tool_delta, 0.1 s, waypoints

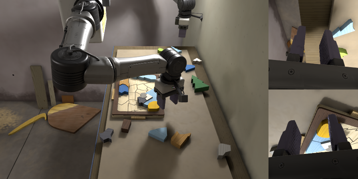R 123 565 660, 0 100 0, -87 0 -49, 48. L 276 559 1255, 0 100 0, -20 0 -98, 27. Base. Camera 653, 0 61 79, 100 0 0

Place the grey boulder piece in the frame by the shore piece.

R636469505499500549500 L500500500 B500500500
